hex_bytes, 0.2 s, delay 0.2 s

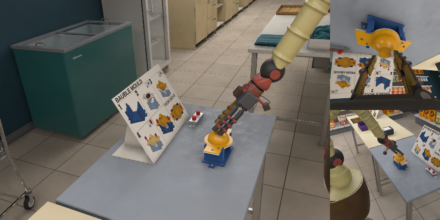R 172 605 1063, -63 77 8, -12 1 -99, 55. Camera 746, -3 45 89, 100 6 0

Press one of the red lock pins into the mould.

7056987B7800800800B94
